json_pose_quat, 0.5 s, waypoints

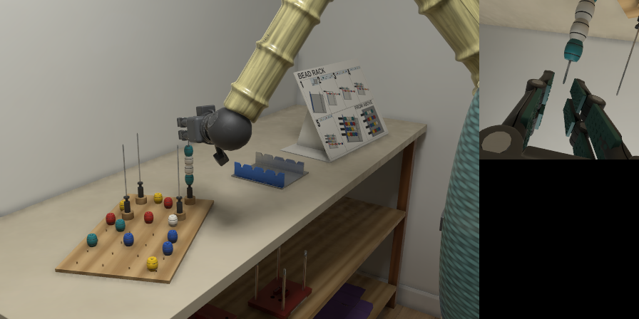R 790 -59 206, 80 -55 -24, 57 82 0, 26. Base. Camera 97 914 541, 47 -82 -33, -87 -50 1
{"arm": {"position": [0.790, -0.059, 0.206], "rotation": [0.589, 0.235, 0.752, -0.181], "gripper": 0.026}, "base": [0.000, 0.000, 0.000]}

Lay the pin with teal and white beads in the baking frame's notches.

{"arm": {"position": [0.800, -0.065, 0.201], "rotation": [0.590, 0.234, 0.752, -0.180]}}
